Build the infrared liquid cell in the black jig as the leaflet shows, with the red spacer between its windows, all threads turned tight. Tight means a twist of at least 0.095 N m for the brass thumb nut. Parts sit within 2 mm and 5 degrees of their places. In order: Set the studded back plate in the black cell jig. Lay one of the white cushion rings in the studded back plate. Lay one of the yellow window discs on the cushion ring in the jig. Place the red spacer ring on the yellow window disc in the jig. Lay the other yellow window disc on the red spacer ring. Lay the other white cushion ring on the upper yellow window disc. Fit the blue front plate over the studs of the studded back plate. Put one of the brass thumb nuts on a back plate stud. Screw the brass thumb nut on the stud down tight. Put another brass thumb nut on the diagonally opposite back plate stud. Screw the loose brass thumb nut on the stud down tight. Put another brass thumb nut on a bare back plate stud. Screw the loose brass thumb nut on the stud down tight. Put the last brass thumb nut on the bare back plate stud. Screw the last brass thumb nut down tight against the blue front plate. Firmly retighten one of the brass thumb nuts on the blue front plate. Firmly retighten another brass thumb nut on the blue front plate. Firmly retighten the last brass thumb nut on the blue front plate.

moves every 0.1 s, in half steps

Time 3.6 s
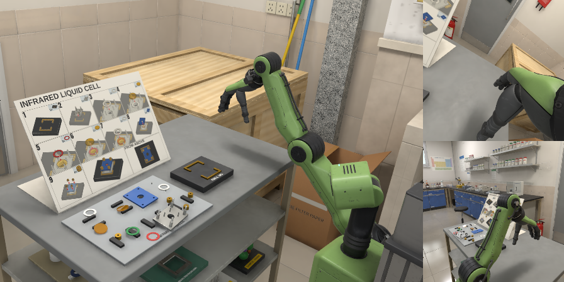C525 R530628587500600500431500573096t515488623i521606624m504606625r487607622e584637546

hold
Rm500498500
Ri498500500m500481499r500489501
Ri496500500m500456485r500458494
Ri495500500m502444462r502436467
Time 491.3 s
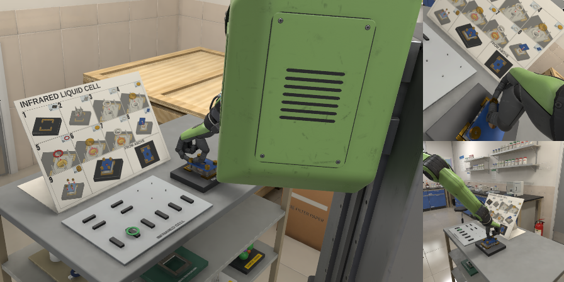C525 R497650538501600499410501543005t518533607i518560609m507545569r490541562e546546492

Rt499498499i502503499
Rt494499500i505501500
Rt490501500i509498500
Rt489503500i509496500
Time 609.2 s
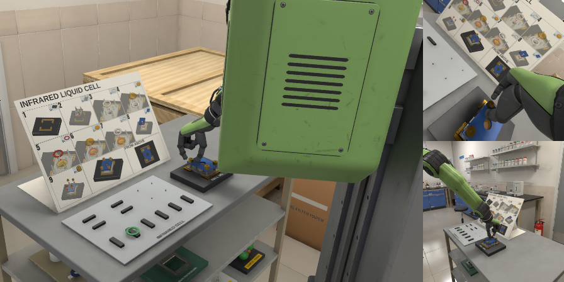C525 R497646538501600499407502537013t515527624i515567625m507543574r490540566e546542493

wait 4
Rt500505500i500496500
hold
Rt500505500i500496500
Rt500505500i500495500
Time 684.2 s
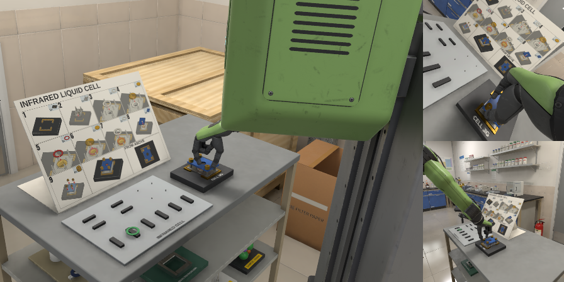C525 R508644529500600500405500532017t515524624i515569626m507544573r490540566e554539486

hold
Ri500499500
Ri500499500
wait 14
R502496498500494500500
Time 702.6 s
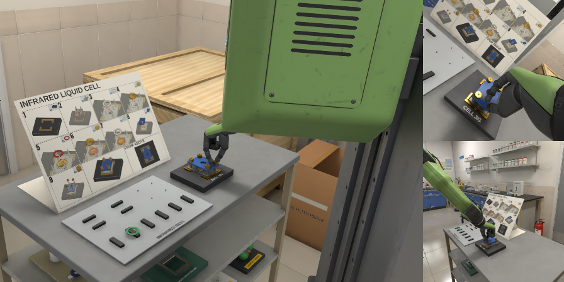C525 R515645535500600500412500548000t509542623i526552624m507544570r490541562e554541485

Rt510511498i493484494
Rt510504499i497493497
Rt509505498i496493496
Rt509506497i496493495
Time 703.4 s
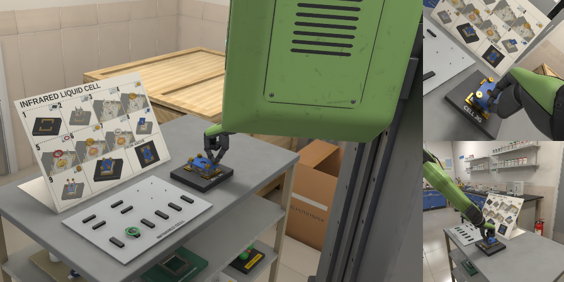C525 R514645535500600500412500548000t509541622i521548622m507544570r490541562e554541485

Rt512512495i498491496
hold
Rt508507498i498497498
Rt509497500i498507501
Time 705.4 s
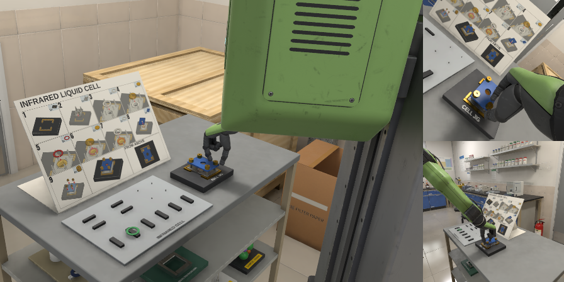C525 R515645536500600500412500548016t515522626i516564626m506544574r490540566e554541485

Rt500500499
Rt500505499
Rt500508499
Rt500505499
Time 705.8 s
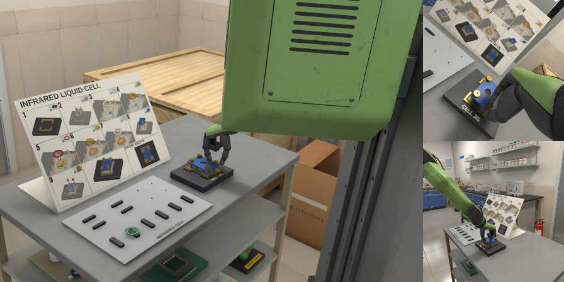C525 R515645536500600500412500548014t515526625i515566626m506544574r490540566e554541485

hold
R500500500
hold
R500500498
R500504498502500500500
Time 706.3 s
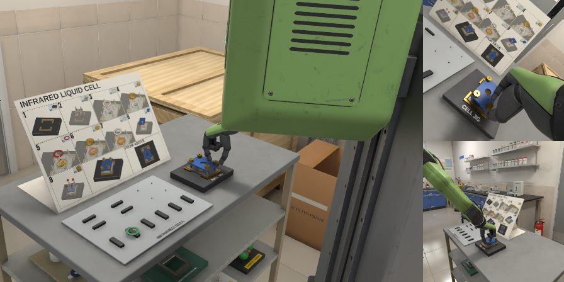C525 R515645536500600500412500548013t515527624i515566626m506544574r490540566e554541485

R502506498
R502504498
hold
hold
Rt500505500i501494500
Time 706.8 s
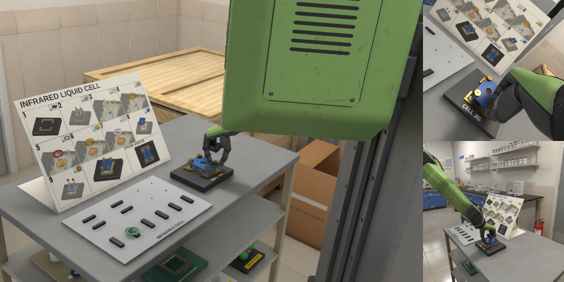C525 R515646536500600501412499548013t515527624i515566626m506544574r490540566e554542484

hold
Ri501493500
Rt500505500i501493500
Rt500499500i501493500
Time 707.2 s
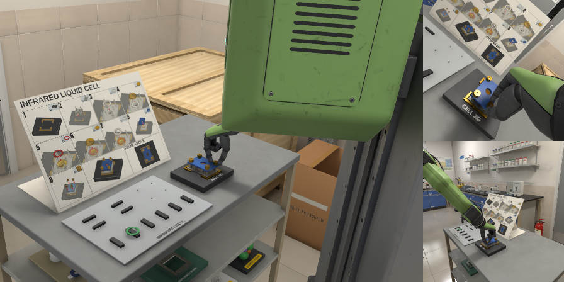C525 R515646536500600501412499548006t515532625i516561627m506544574r490540566e554542484

Rt500499500i501492499
Ri501491499
Rt500509498i501491497m500499499r500500499
Rt501516496i502486494m500500497r500500497
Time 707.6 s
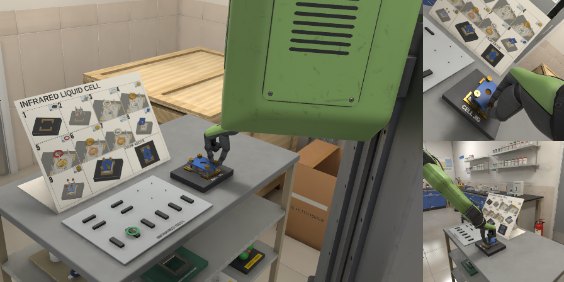C525 R515646536500600501412499548004t515531625i516556626m506544574r490540566e554542484

Rt502521493i503481491
Rt502519494i503482492m501500497r500500497
R502502498m500500497r500500497
Rm500500497
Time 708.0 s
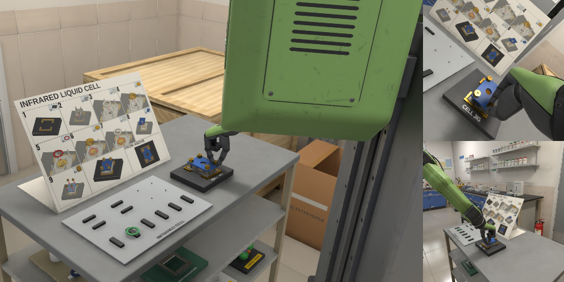C525 R515646536500600501412499548002t514533624i516556626m506544570r490540561e554542484

Rm500500497r500500497
hold
Rm500500497r500501497
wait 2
Rt503519494m500500497r500501498
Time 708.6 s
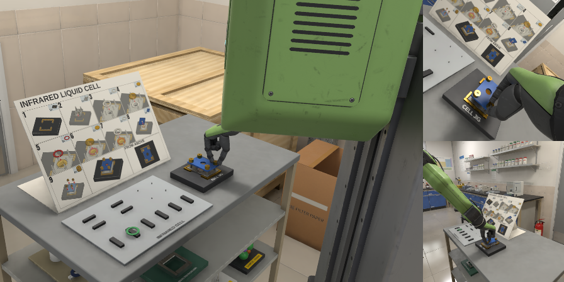C525 R515646536500600501412499548002t514533625i516556626m506544566r490541558e554542484

hold
hold
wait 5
Rt502511497i502490496m500500501r500500501
Rt500497500i501503500m500500502r500499502
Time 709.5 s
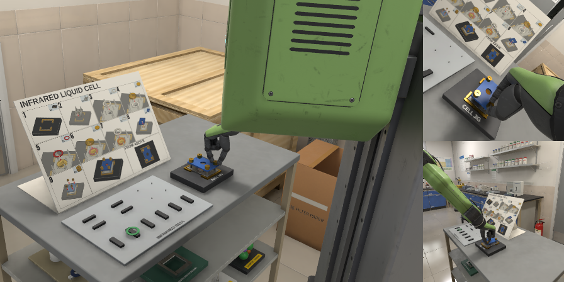C525 R515646536500600501412499548003t514533625i516556626m506544564r490542556e554542484

Rt498495500i501505500m500500503r500499503
Rt495497500i505503500m500500503
Rt491501500i508500500r500500502
Rt490505500i510496500m500500502r500500502
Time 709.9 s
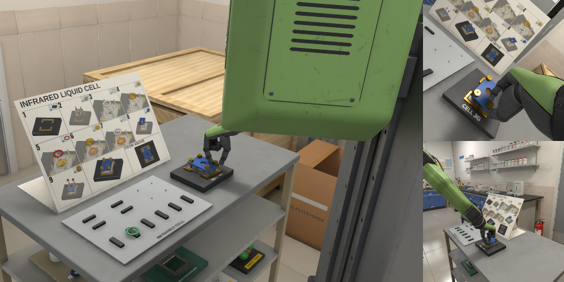C525 R515646536500600501412499548006t508530625i523559625m506544567r490541559e554542484

Rt493507500i507494500
Rt500509499i500492499m500500502
Rt509513499i495487497r500500501
Rt514515497i493483494
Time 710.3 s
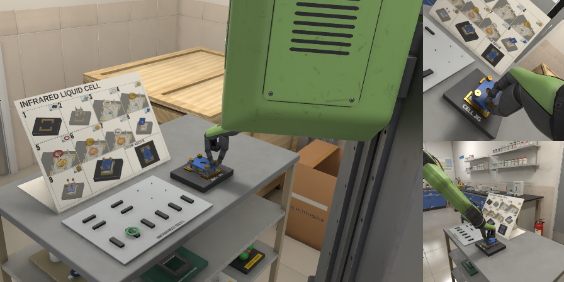C525 R515646536500600501412499548000t505538625i525551626m506544569r490541561e554542484

Rt515509499i495488496
Rt514509498i494488495m500500501
Rt513509497i492487493r500500501
Rt513511496i494486493
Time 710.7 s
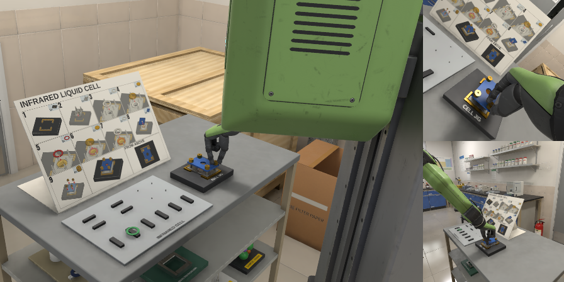C525 R515646536500600501412499548000t506536624i522552626m506544570r490541562e554542484

Rt514513496i496486493
R504500501500502500500t516516495
R506500503
Rt517517494
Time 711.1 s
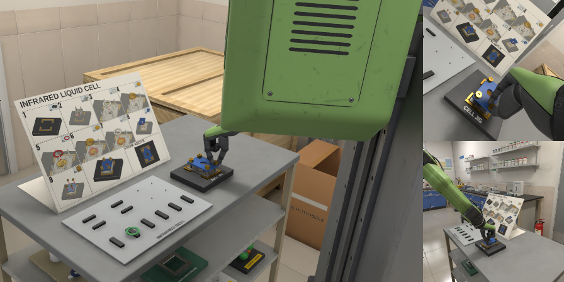C525 R514646536499600500412499548000t503536624i519552625m506544570r490541562e554542484

Ri500486494
Rt512497501i497505501
Rt512494502i497508501
Rt513494502i498509501
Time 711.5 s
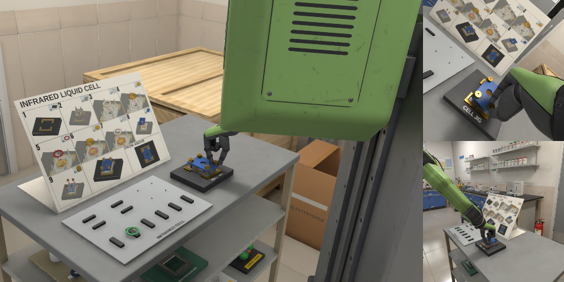C525 R514646536499600500412499548006t512530625i516557626m506544570r490541562e554542484

R506502501t504497500i502505500
Rt494500500i507501500
Rt489504500i510497500
Rt489507500i510494500
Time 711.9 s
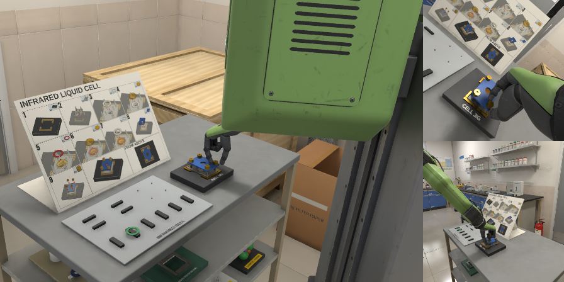C525 R515646536499600501413499548006t506530625i524558626m506544570r490541562e554542484

Rt496508499i504493499
Rt506512499i498489498
Rt513515498i493484495
Rt515509499i493487496
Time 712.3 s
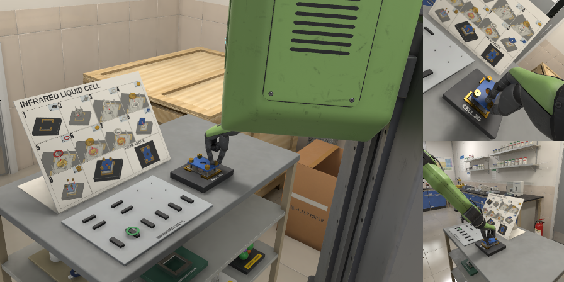C525 R515646536499600501412499548000t506538625i525552626m506544570r490541562e554542484

Ri494488495
Rt515510497
Rt515512496i498488494
Rt516514496i498488494
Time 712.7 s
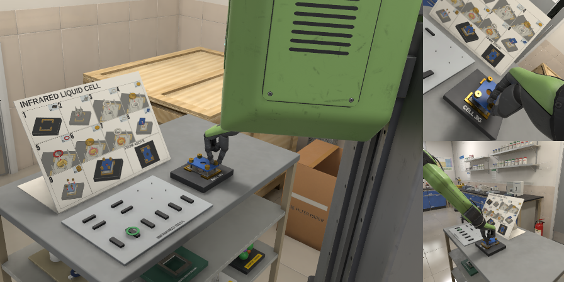C525 R514646536499600500412499548000t505536624i521552626m506544570r490541562e554542484

Rt516515495i498486493
Rt516516495
hold
Rt517517495
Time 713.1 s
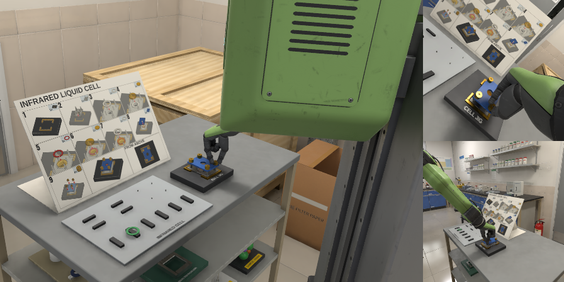C525 R514646535499600500412499548000t503535624i518552625m506544570r490541562e554542484

Rt513517495i501485494
Rt513510497i500492496
Rt514499501i500503500
Rt514493502i499509501
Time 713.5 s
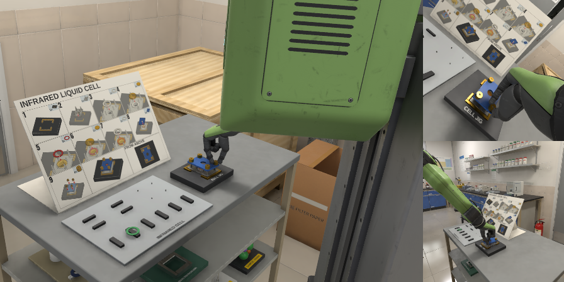C525 R514646535499600500412499548002t504532623i517554625m506544570r490541562e554542484

hold
hold
Rt501499500
Rt499500500i500501500
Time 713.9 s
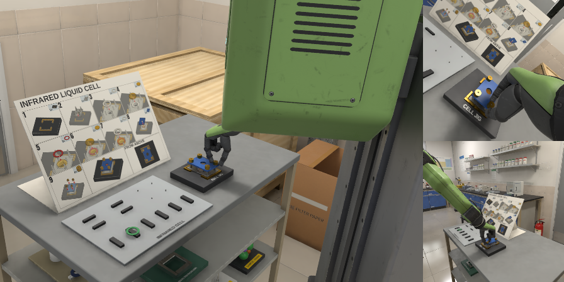C525 R515646536499600500412499548009t515528625i516559625m506544570r490541562e555542484

Rt500501500
Ri499502500m500500502r500499502
Rt501502499i499504500m500499504r500499504
Rt500502499
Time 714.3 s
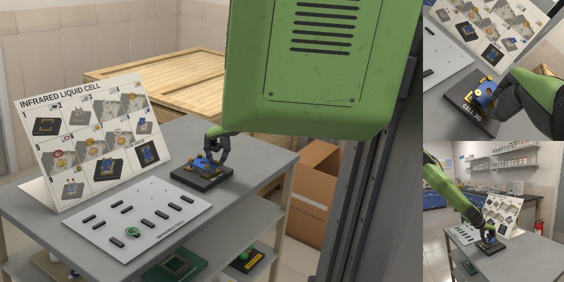C525 R515646536499600500412499548007t515530624i516560625m506544573r490540565e555542484

R500498500t500496499i499510500
R500496500498500498500t500495500i499511500
R498492500i499510500
R498488500496498499500i500502500
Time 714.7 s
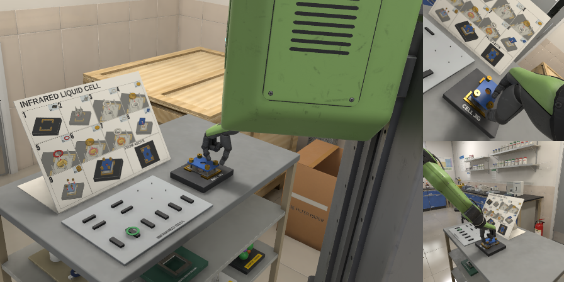C525 R515645536500600500412501548017t515526624i515571625m506543574r490540566e554541485

R500490498i500498500
R500494498
hold
hold
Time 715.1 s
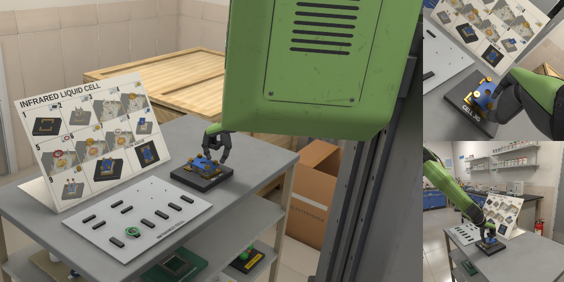C525 R515644536500600498412501548016t515525624i515569625m506543574r490540566e554540485

R500496500500500498500t500498500i500502500
R500474502493498495500t500494500i500505500
R498454502487494492500
R494454499490484490500
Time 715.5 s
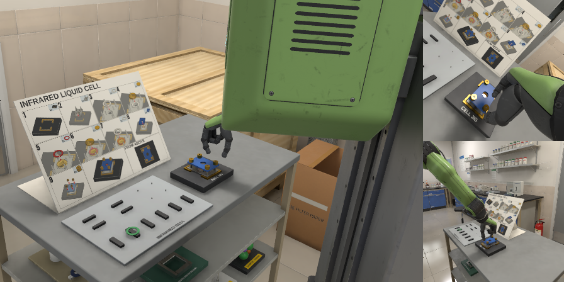C525 R515638536505600493411508544023t515520624i515573625m506543574r490540566e553533489

R489466496498474489500
R487474494504466490500
R487480492506464491500
R487484492508464491500
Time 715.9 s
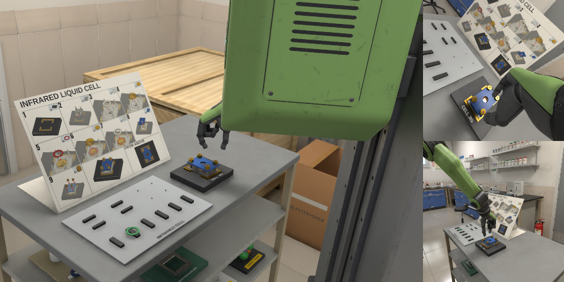C525 R512633535513599498403513522024t515519624i515574625m506543574r490540566e548525493

R485486493507464493500
R483486493507464495500
R481486493507464495500
R481486493507464495500
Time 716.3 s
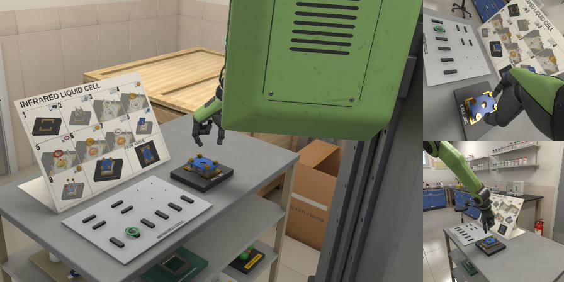C525 R509630534517598507401517497024t515519624i515574625m506543574r490540566e544521495

R481486491507464497500
R479488490506464499500
R479488490506464501500
R479488492506464501500
